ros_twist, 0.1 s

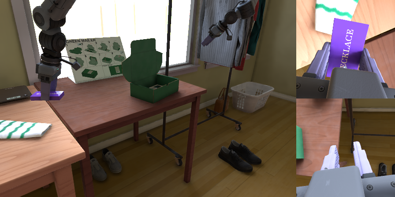R 133 -279 262, 64 0 -76, 0 -100 0, 30. L 343 642 138, 17 16 -97, 68 -73 0, 55. Base. Camera -411 966 429, 58 -72 -39, -78 -63 1

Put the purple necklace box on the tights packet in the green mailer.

right_twist: {linear: {x: 0.000, y: 0.000, z: 0.000}, angular: {x: 0.00, y: 0.00, z: 0.00}}
right_gripper: {position: 0.030}
left_twist: {linear: {x: 0.035, y: -0.138, z: -0.061}, angular: {x: -0.01, y: 0.00, z: -0.07}}
left_gripper: {position: 0.052}
cmd_vel: {linear: {x: 0.000, y: 0.000}, angular: {z: 0.00}}
